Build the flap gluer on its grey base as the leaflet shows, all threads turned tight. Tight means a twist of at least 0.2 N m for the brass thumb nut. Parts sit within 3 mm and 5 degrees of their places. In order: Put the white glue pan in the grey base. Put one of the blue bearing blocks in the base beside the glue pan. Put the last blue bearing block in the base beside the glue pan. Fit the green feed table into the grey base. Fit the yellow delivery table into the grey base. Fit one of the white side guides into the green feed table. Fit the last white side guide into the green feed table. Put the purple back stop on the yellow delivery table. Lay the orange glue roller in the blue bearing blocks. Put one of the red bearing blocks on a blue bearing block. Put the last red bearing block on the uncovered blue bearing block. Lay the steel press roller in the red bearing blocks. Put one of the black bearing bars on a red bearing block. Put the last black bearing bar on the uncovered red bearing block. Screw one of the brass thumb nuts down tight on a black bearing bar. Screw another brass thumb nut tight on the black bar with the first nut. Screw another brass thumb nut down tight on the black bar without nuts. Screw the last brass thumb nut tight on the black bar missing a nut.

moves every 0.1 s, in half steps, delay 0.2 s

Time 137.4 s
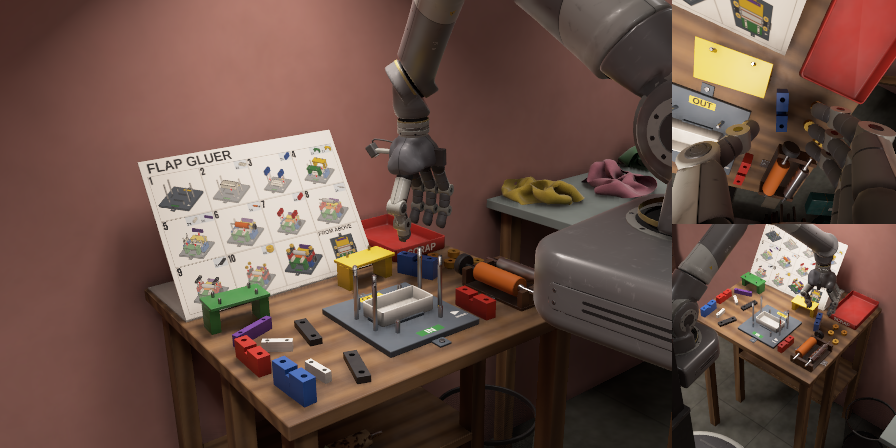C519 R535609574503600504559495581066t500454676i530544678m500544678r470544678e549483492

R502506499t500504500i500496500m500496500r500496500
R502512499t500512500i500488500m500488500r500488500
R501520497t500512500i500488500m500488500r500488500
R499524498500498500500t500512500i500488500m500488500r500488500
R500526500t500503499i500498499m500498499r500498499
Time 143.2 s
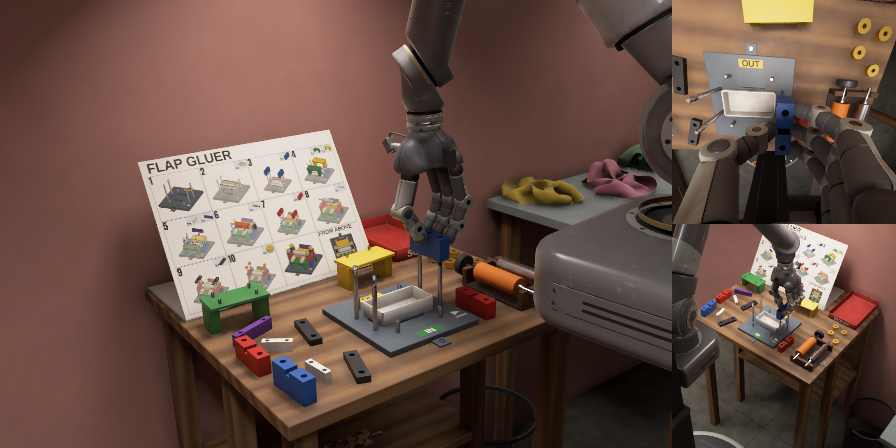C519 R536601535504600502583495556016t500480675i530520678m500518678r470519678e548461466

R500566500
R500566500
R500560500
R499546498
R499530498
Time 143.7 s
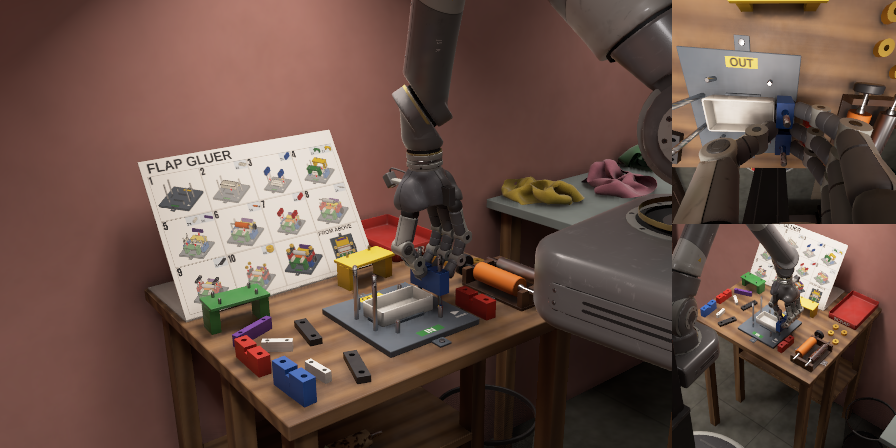C519 R536618535504600502583495556015t500480675i530520678m500518678r470519678e543470475

R502514499
hold
hold
R500502500t500510497i500495498m500494498r500494498
R500500500t500503499i500498499m500498499r500498499
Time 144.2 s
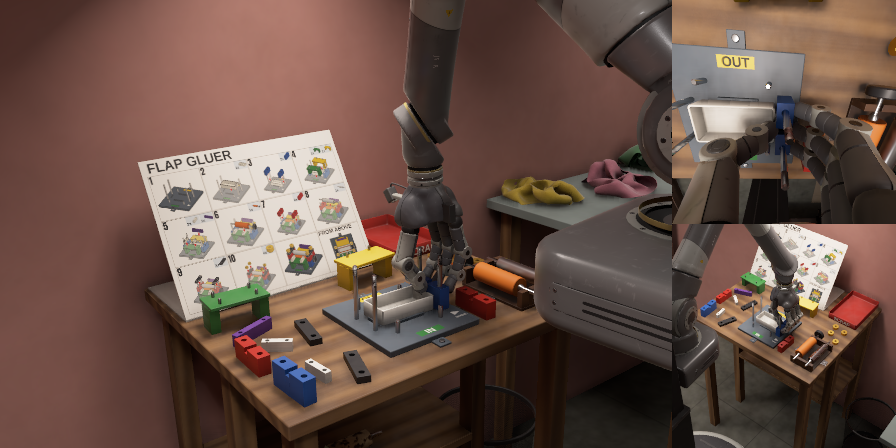C519 R536622535504600502583496556015t500480675i530520678m500518678r470519678e542472477

Rt500499500i500501500m500501500r500501500
Rt500498500i500502500m500502500r500502500
R500498500t500497500i500503500m500503500r500503500
R500494500t500496500i500504500m500504500r500504500
R502478499t500492500i500506500m500507500r500507500
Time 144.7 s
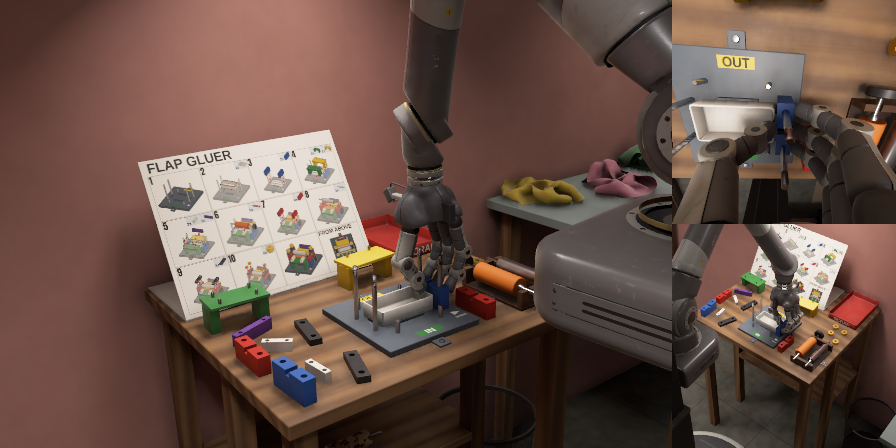C519 R536622535504600502583496556020t500478675i530522678m500521678r470521679e542472477

R502456499i500504500r500505500
R500428500t500496500
R494410494500496500500
R479412475500478500500
R461428453499454498500
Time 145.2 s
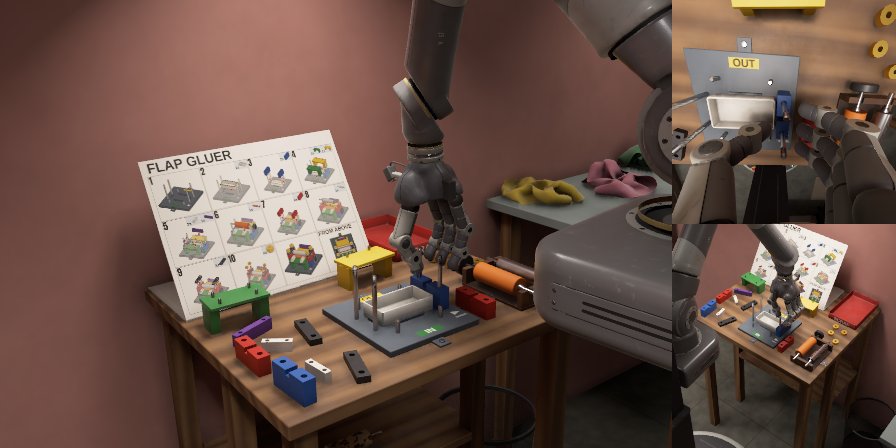C519 R535607534503600503582496557034t500471676i530527678m500528678r470527679e546463468

R446454438499428498500
R440478432499410498500
R444494435499402498500
R447500436500400500500
R445504437498400501500
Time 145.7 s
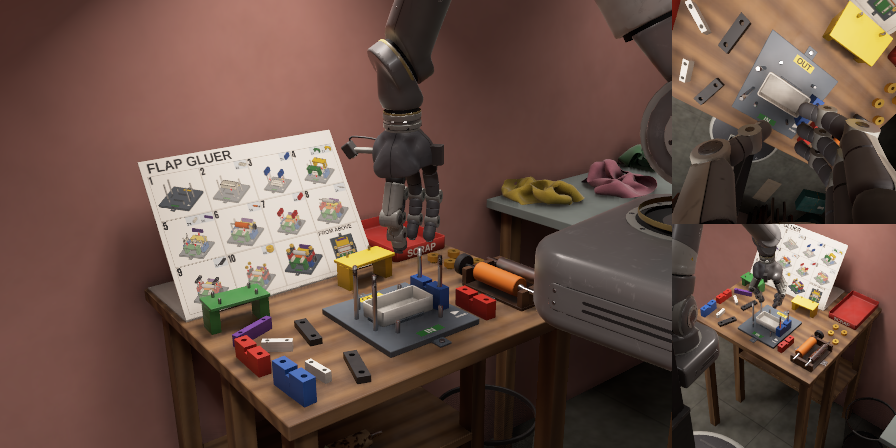C519 R522596518502600505525495597034t500471676i530527678m500528678r470527679e553454456

R447508436498400501500
R445512437500400500500
R448514437500400500500
R446516438498402501500
R447518440498400501500
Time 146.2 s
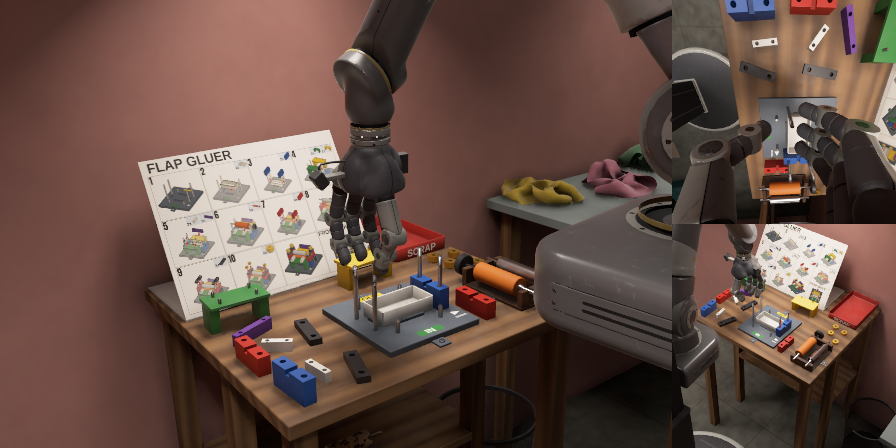C519 R506598500497600505434495575034t500471676i530527678m500528678r470527679e554452455

R448520442498400501500
R448524437498400501500
R448526437500402500500
R446530438500404500500
R443536438498416501500
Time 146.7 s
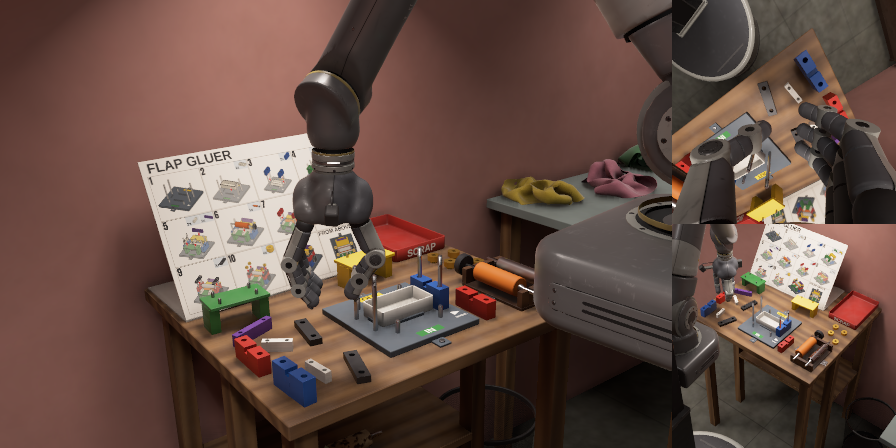C519 R491604483496600500401496488034t500471676i530527678m500528678r470527679e550457460

R446542438498434501500
R461538453501462502500
R477532471501484502500
R492516489
hold
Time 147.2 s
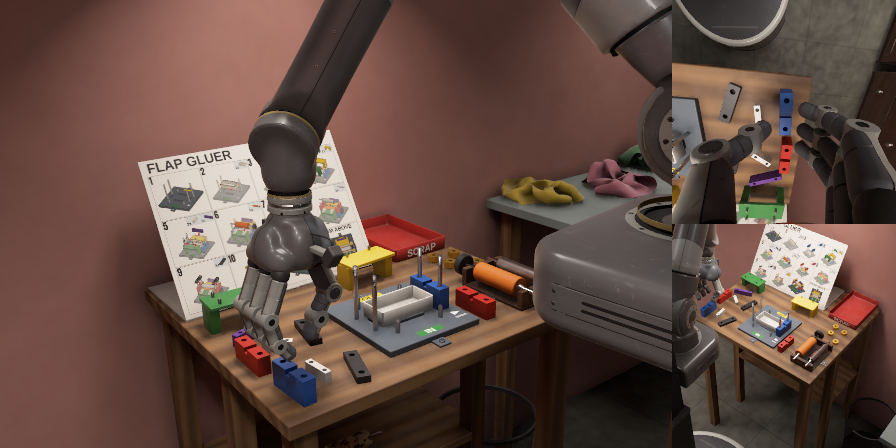C519 R479614469496600498421496439034t500471676i530527678m500528678r470527679e539465463

hold
hold
R500514500
R501528502
R501536502
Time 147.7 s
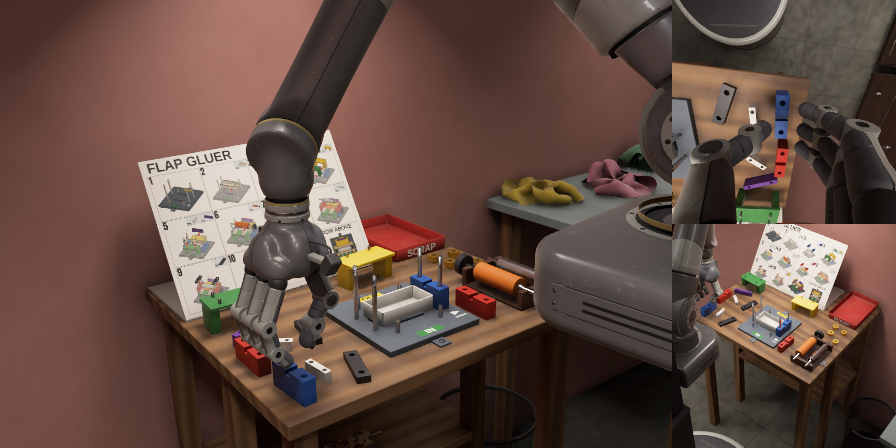C519 R479616469496600497420495440034t500471676i530527678m500528678r470527679e538466463

R500536500500498500500
R500530500
R500520500
R500510500
hold
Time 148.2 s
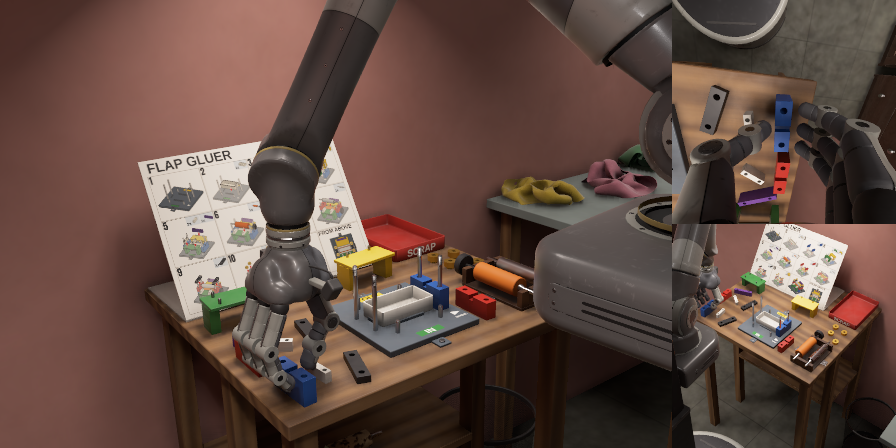C519 R479625469496600497421495439034t500471676i530527678m500528678r470527679e533471465

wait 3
Rt500503500i500496500m500495499r500495499
Rt500504500i500495500r500494499
Rt500504500m500495500r500494500
Rt500504500i500495500m500496500r500495500
Rt500504500i500495500m500496500r500495500
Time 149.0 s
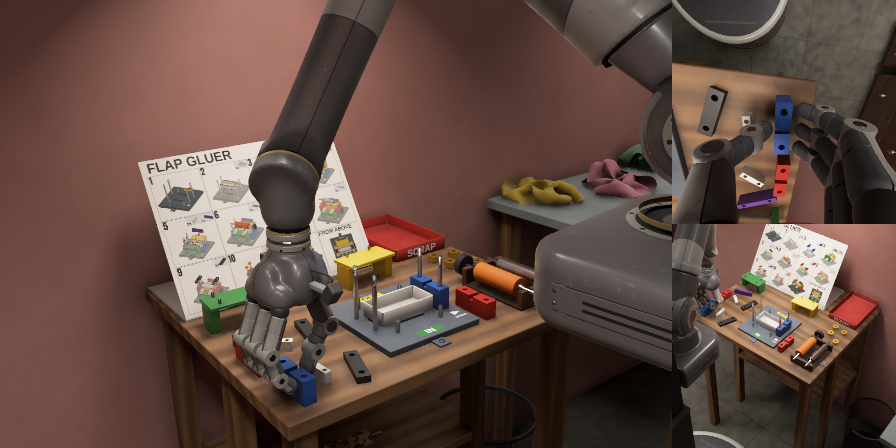C519 R479625469496600497421495439026t500474675i530523678m500523678r470522678e533472465

Rt500504500i500495500m500495500r500495500
Rt500504500i500495500r500495500
Rt500499500i500501500m500496500r500500499
Ri500501500m500495500r500501500
Rt500501500i500498500m500501500r500498500
Rt500508498i500495499m500498499r500495499
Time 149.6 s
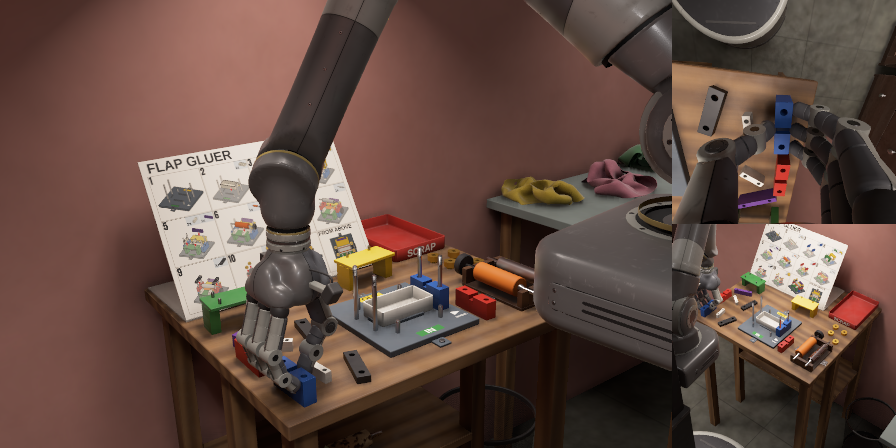C519 R479625469496600497421495439018t500475676i530520678m500517678r470519678e533472465

Rt500513496i500493498m500496498r500492498
R503498501t500516494i500492497m500493497r500492497
R505486504r500492497
R507472512i500492497r500491497
R515456528500502500500t500514495
R527444545
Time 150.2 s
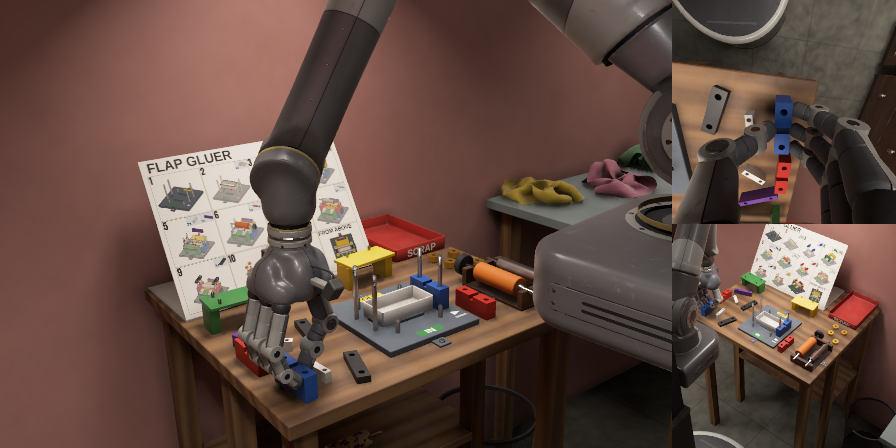C519 R480622470496600497421495439016t500478676i530518678m500517678r470517678e535470465

R539436563500504500500
R547434577
R550434587497504499500
R553438592497506499500
R556442595500506500500
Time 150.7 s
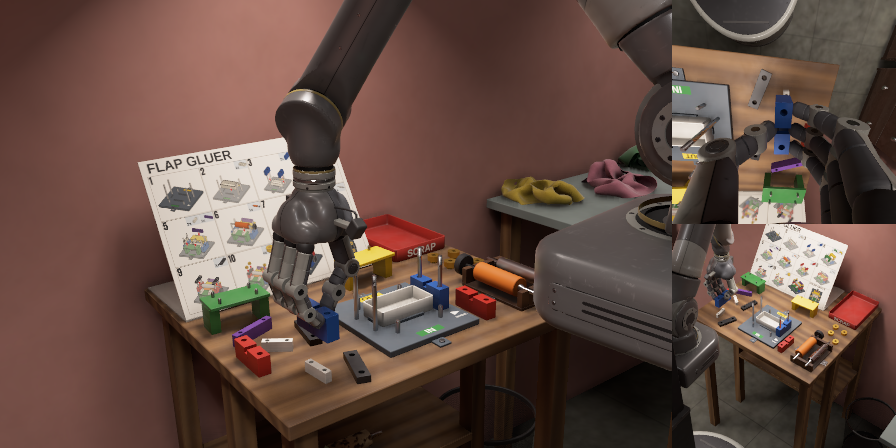C519 R490605488496600497419495442016t500478676i530518678m500517678r470517678e553460469

R554448591500504500500
R550462584499504498500
R543480575
R527504549
R512520523
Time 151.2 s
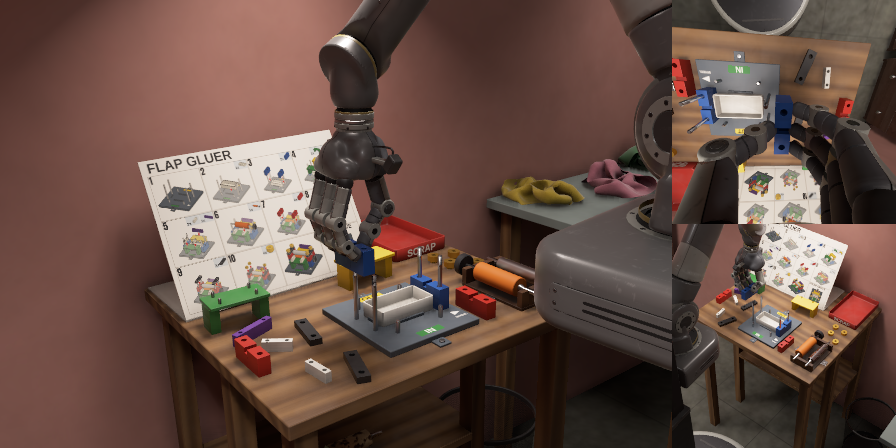C519 R505593512496600496417494445016t500478676i530517678m500517678r470517678e567456473

R504518507
hold
hold
hold
R501502497
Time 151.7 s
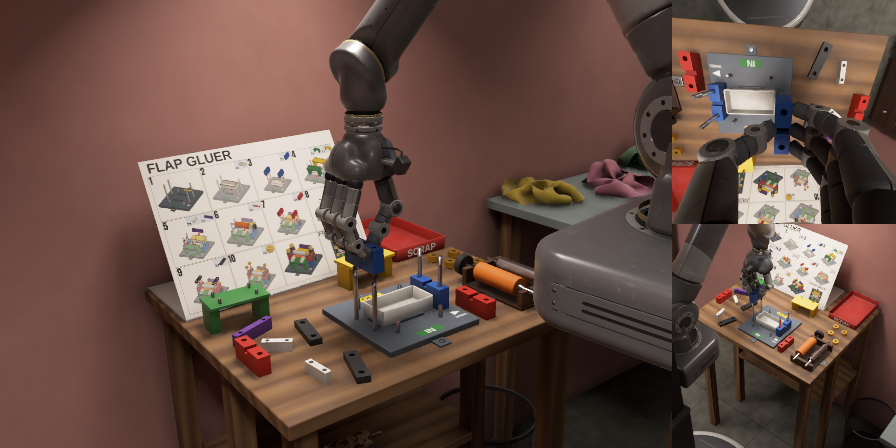C519 R507596516496600497417495445016t500478676i530517678m500517678r470517678e567458476

R501506497
R499512498
R499516498
R500510500
hold
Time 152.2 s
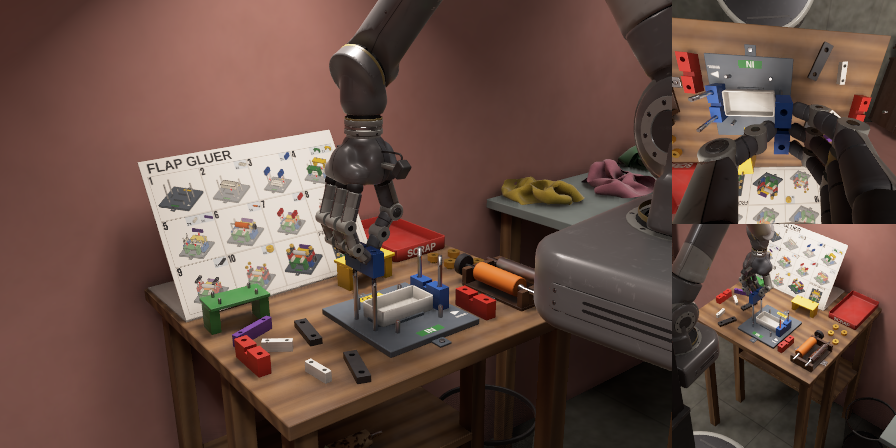C519 R506598515496600497417495445016t500478676i530517678m500517678r470517678e566459477

hold
R500500500
hold
R500512500
R500532500
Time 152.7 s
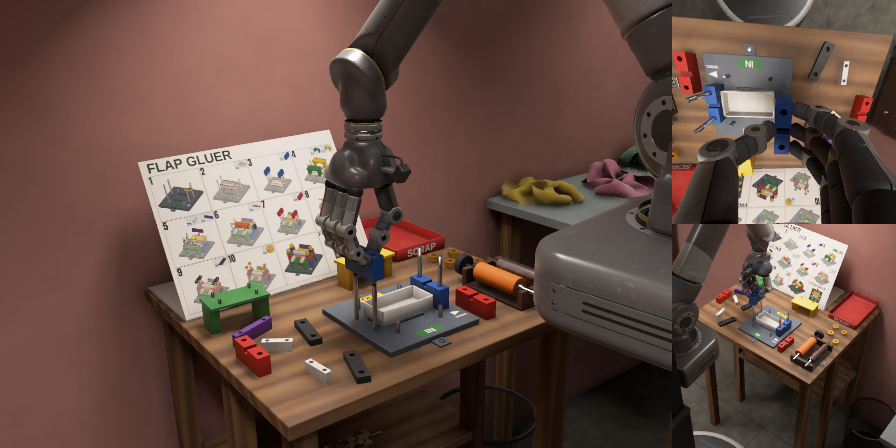C519 R506599515496600497417495445016t500478676i530517678m500517678r470517678e565459477

R500552500
R500562500
R500564500503500501500
R500564500
R500554500
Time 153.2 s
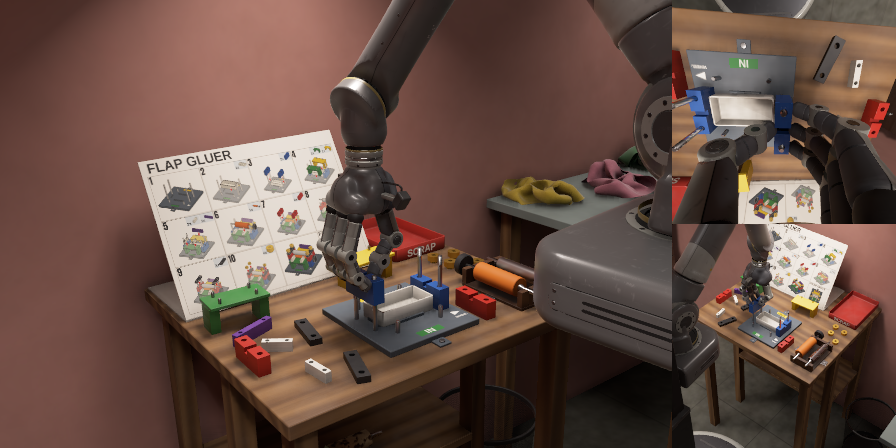C519 R506613515496600497417495445016t500478676i530517678m500517677r470517678e560466483

R500538500
R503520501
R500508500
hold
R500502500
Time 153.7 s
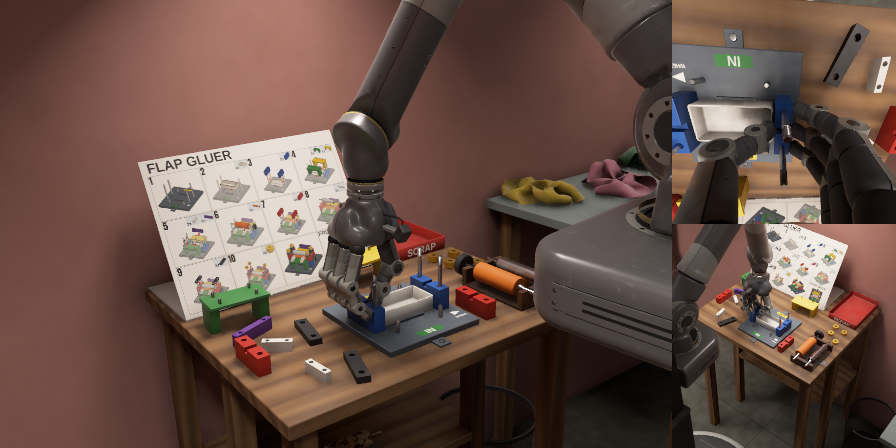C519 R506622515496600498417495445016t500478675i530517678m500517677r470517678e556471487

hold
Rt500507498i500496499m500497499r500495498
R499500498t500500499i500499500m500499500r500499500
Rt500498500i500502500m500501500r500501500
R500500500t500497500i500503500m500503500r500503500
Rt500497500i500504500m500504500r500504500
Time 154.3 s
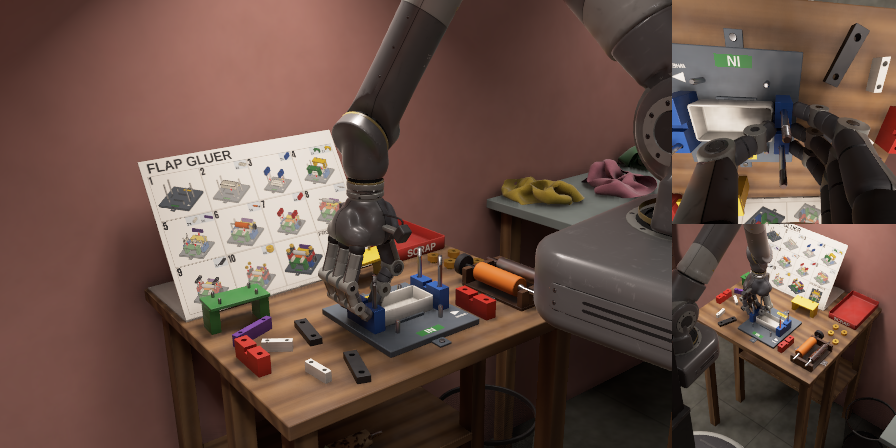C519 R506622515496600498417496445018t500476675i530519678m500518678r470518679e556471487

R500498500t500492500i500509500m500509500r500510500
R500486500t500482500i500516500m500517500r500517500
R500468500t500477500i500519500m500520500r500522499
R500442500t500484500i500516499m500517500
R500416500499502498500t500492500
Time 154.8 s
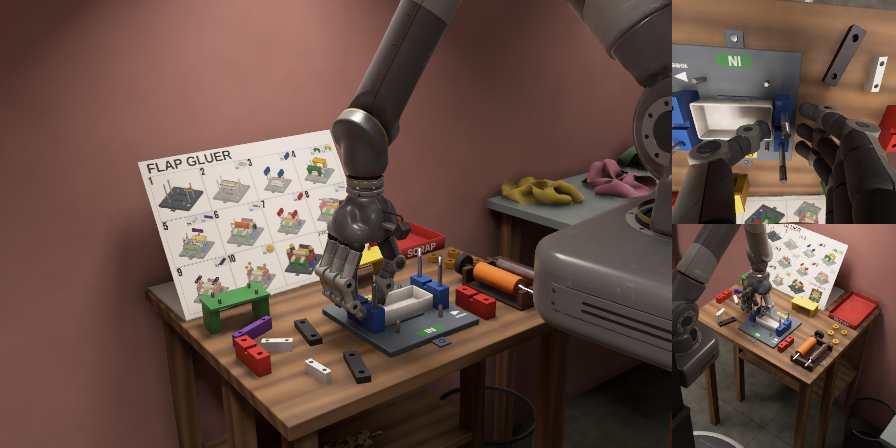C519 R506618515496600498417495445050t500461676i530535679m500534678r470535678e558469485

R485406501499514498500t500498500i500505500r500503500
R457412510499534498500
R427436517499558498500
R401466522499582498500
R388496525499594498500
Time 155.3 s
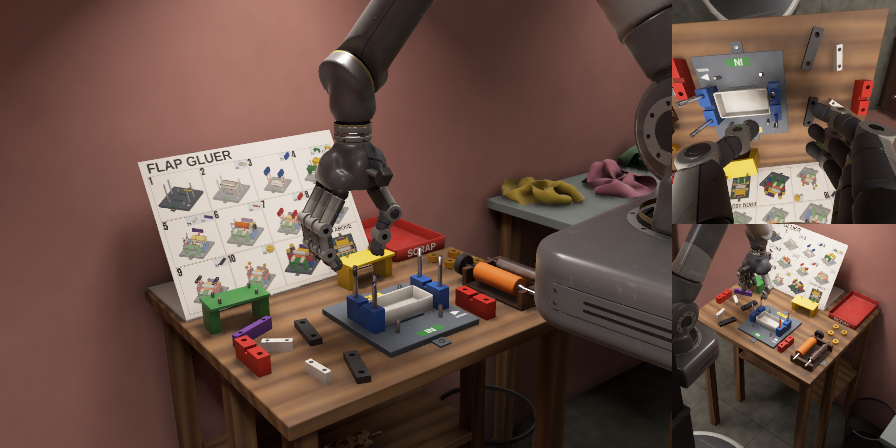C519 R498596518496600499405496468067t500454676i530544678m500544678r470544678e559461475

R384514525501598497500
R386528526502600499500
R388538525502600499500
R396546523501590502500
R409552520503572501500
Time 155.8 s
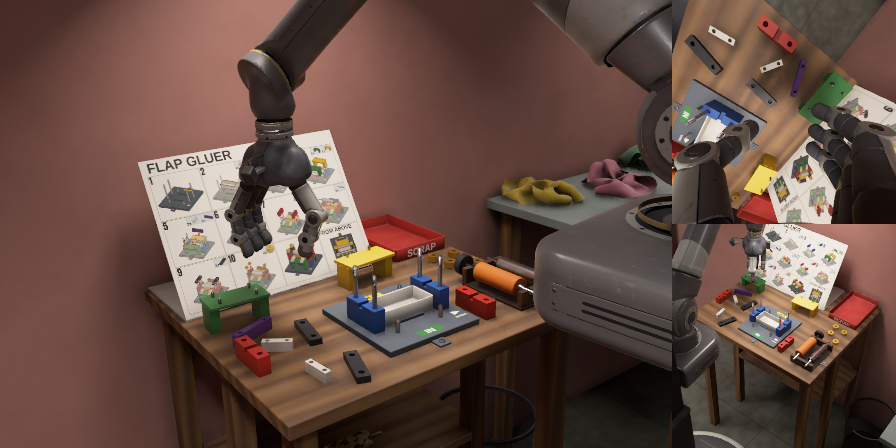C519 R466600524499600501419499559067t500454676i530545678m500544678r470544678e534477474

R432550517503550501500
R460544510502524504500
R483530507502508504500
hold
hold
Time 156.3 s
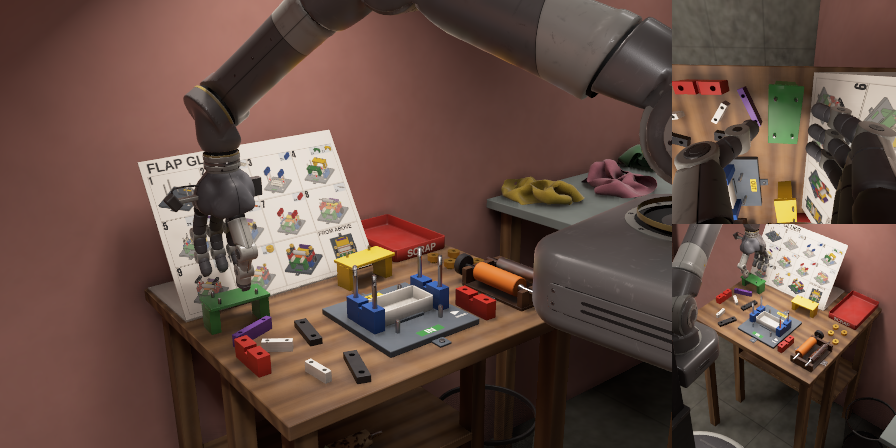C519 R450612528499600502449498586067t500454676i530545678m500544678r470544678e520496474

R501500502
R501502502
R504508503
R504520503
R504532503
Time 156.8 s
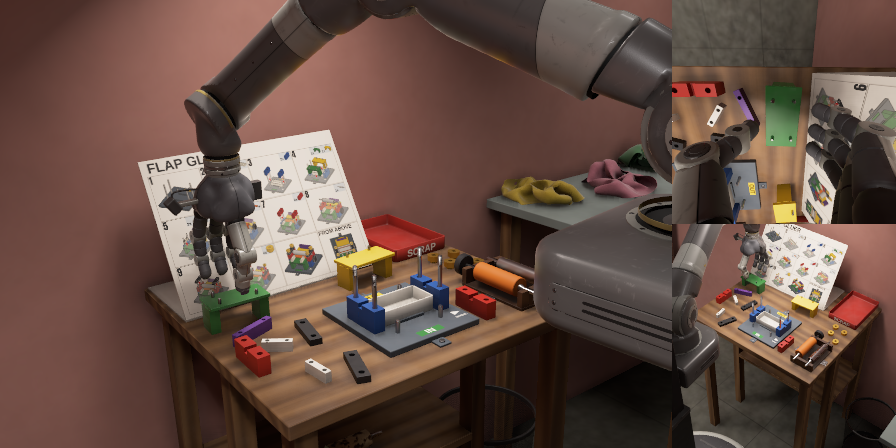C519 R450613528498600502449497586067t500454676i530545678m500544678r470544678e520496474

R503538501
R500534500
R500524500
R500516500
hold
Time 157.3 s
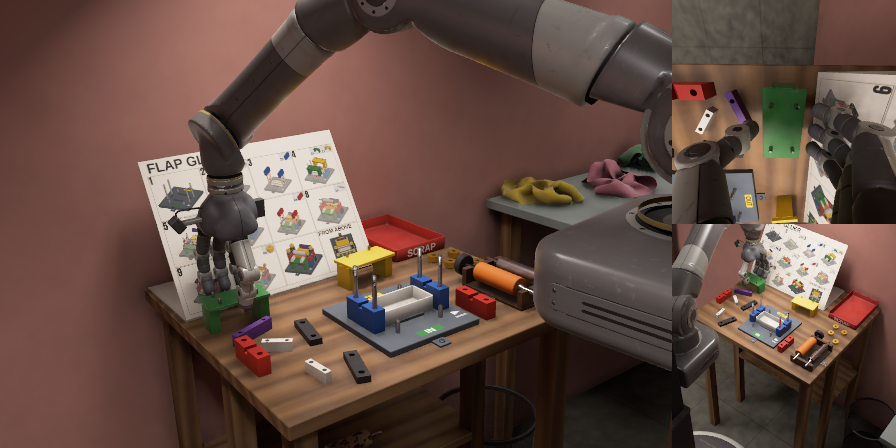C519 R451622528499600502449497586067t500454676i530545678m500544678r470544678e519501476

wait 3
R500500500
Rt500504500i500496500m500496500r500496500
Rt500505500i500495500m500495500r500495500
Rt500505500i500495500r500495500
Rt500505500i500495500m500495500r500495500
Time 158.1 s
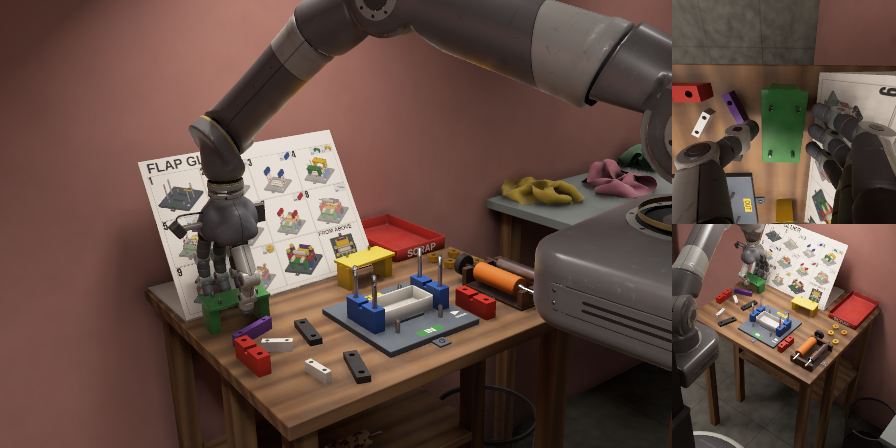C519 R451622528498600502449497586064t500455676i530543678m500542678r470543678e519501476

Rt500505500i500495500m500495500r500495500
Rt500505500i500495500m500495500r500495500
Rt500499500i500494500m500500501r500495500
Rt500503500i500498500m500499500r500499500
Rt500509498i500497499m500496499r500497499
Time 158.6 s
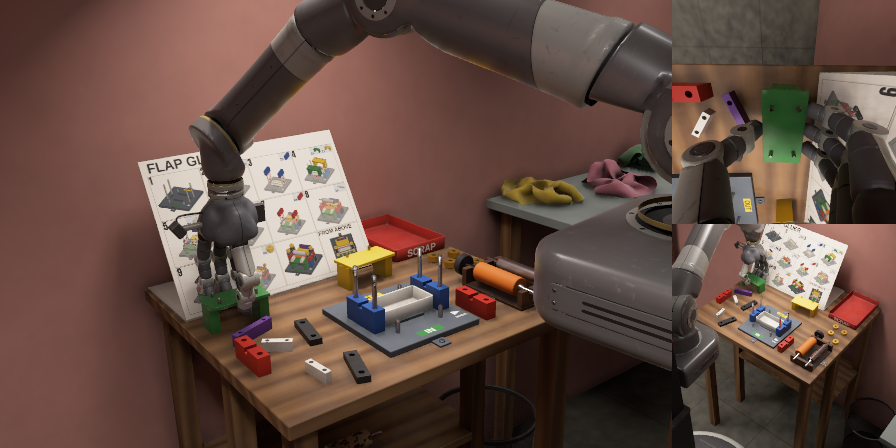C519 R451622529498600502449497586055t500459676i530535679m500537678r470536678e519501476

Rt500516496i500495498m500493498r500495498
R500498500t500516496i500493498m500493498r500493498
R504482498i500492499m500492499r500492499
R508464498
R525444496
R545432491i500492498
R568422488
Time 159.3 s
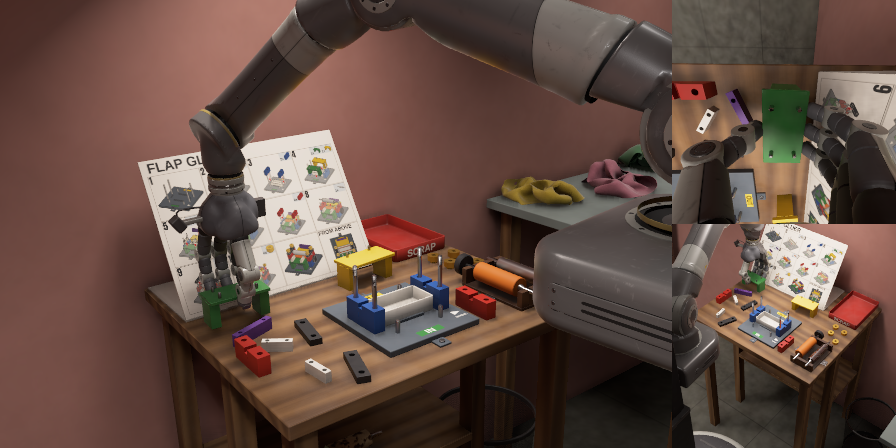C519 R452617528498600503449497586051t500461675i530536678m500536678r470536678e521495475

R592420484499498498500
R606426481
R614436479499498498500
R618448479
R620456478499498498500
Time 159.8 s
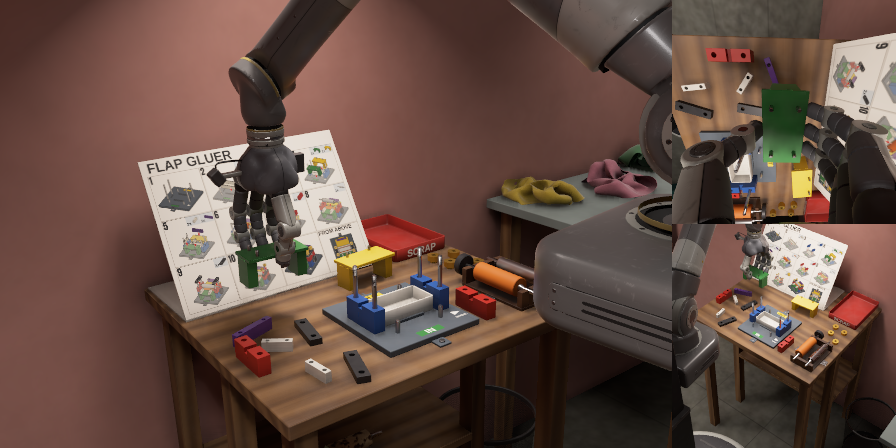C519 R475597524498600503448496585051t500461675i530536678m500536678r470536678e539468468

R624464476
R626472477496498497500
R626488477496498497500
R624508478499498498500
R601540481
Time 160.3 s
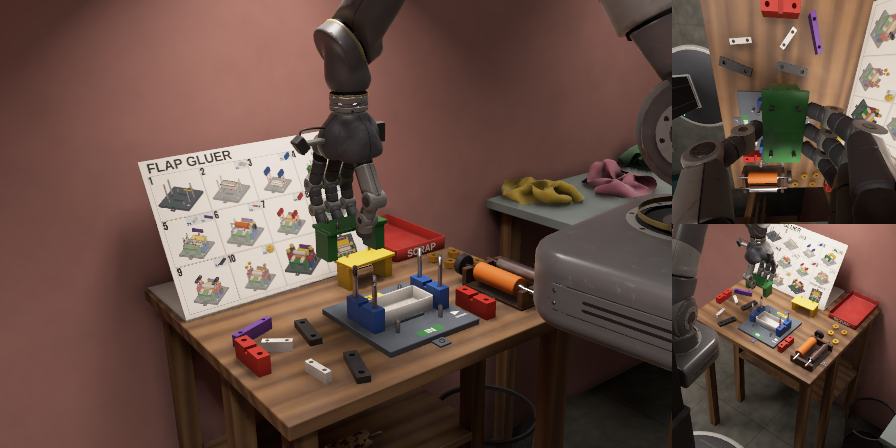C519 R509587518498600503446496584051t500461675i530536678m500536678r470536678e561451459

R572570486
R536592494498500496500
R511594499
R502576499
R500550500
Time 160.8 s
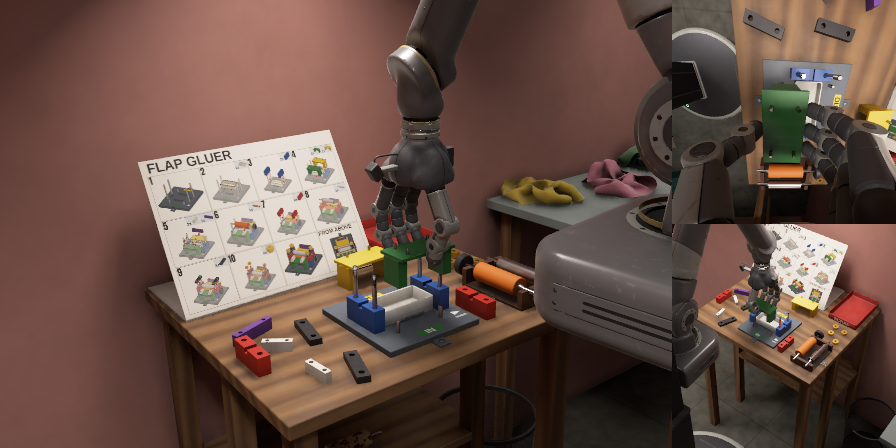C519 R529604514499600502445497584051t500461675i530536678m500536678r470536678e560455467

R500522500
hold
hold
hold
R500502500
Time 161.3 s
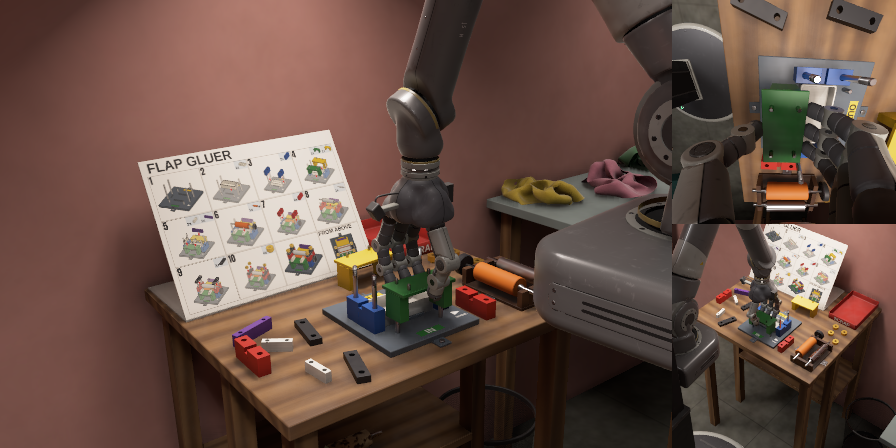C519 R529613514499600502445497584051t500461675i530536678m500536678r470536678e557458471

R499506498
R499512498
R500516500
R500510500
R500502500
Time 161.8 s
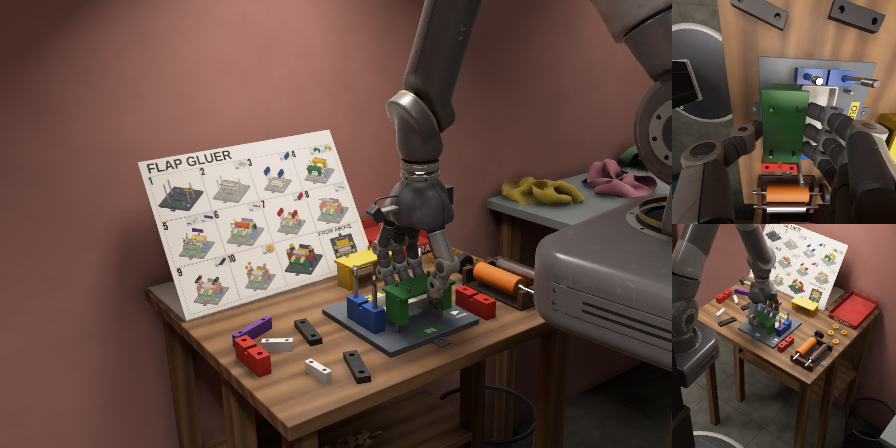C519 R529615513499600502445498584051t500461675i530536678m500536678r470536678e556460472

hold
hold
R500510500
R500520500
R500518500
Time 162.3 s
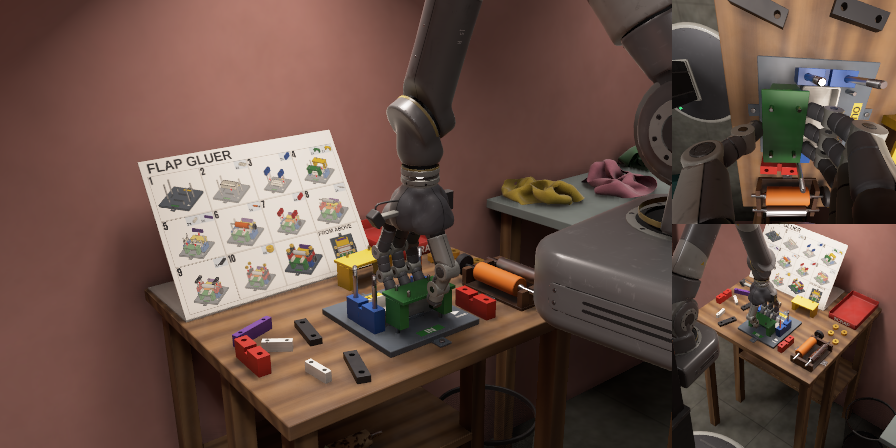C519 R529617514499600502445497584051t500461675i530536678m500536678r470536678e556461473

R501508502
R500502500
hold
hold
hold
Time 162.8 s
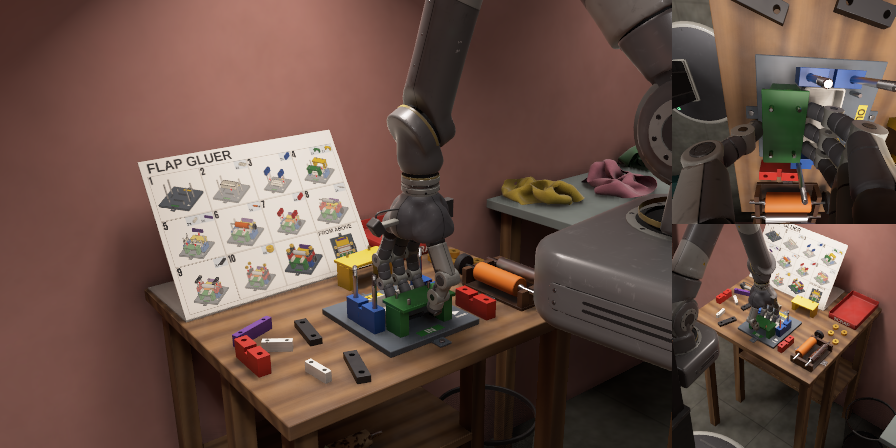C519 R529619514499600502445497584051t500461675i530536678m500536678r470536678e555462474

Rt500507499i500496499m500496499r500496499
R500498500t500499500i500499500m500499500r500499500
Rt500499500i500501500m500502500r500502500
Rt500498500i500503500m500503500r500503500
R500496500t500497500i500504500m500504500r500504500
R501492502t500493500i500508500m500507500r500507500
R500478504500498500500t500494500i500506500
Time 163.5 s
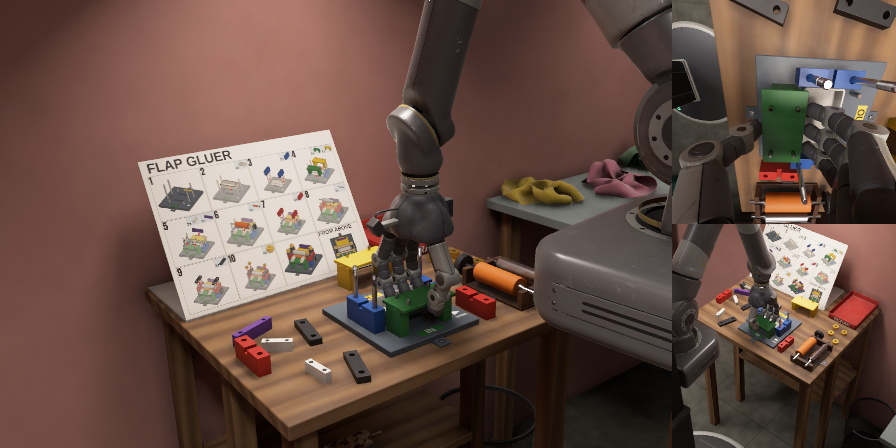C519 R529619514499600502445497584056t500459676i530538678m500538678r470538678e555462474

R496462514t500497500
R480454547
R467458586500498500500
R458470612500494500500
R456480620500494500500
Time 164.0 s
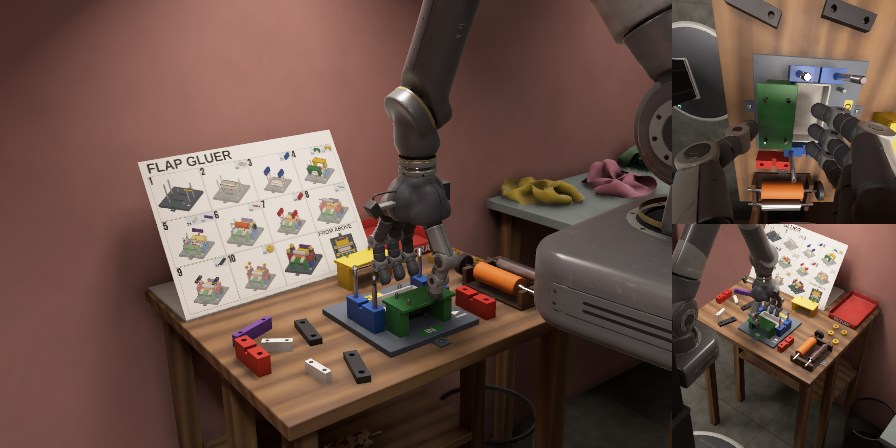C519 R526610521499600503444497583067t500454676i530544678m500544678r470544678e557460473

R453488623500494500500
R454496625500494500500
R456508620501496502500
R461518608501496502500
R472526574
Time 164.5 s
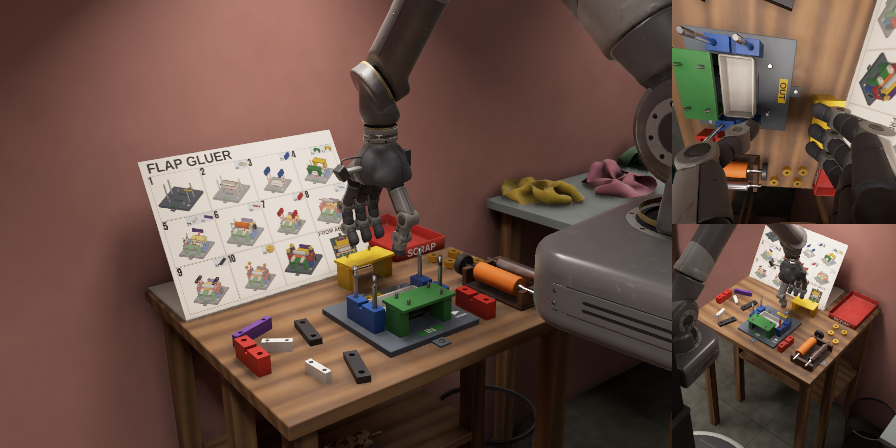C519 R514607555499600501440499580067t500454676i530544678m500544678r470544678e552477490

R482528542
R493518517
hold
R500500500
hold
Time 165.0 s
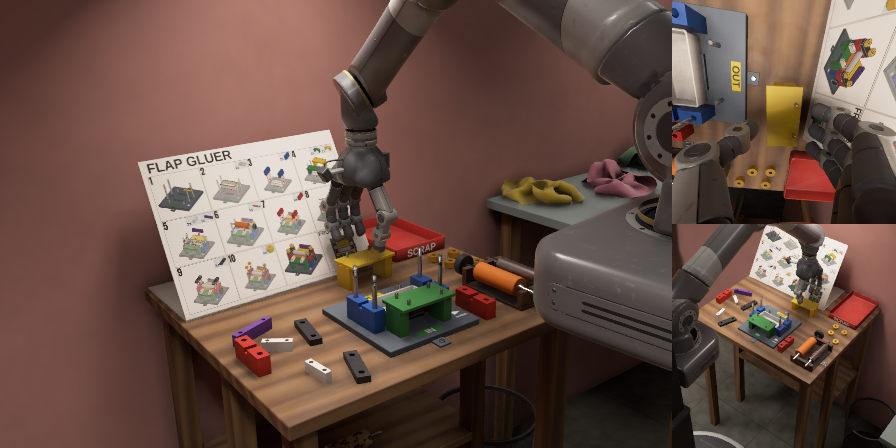C519 R508612569499600501439498579067t500454676i530544678m500544678r470544678e550488497

R500502500
R500512500
R502526499
R500534500
R501536502
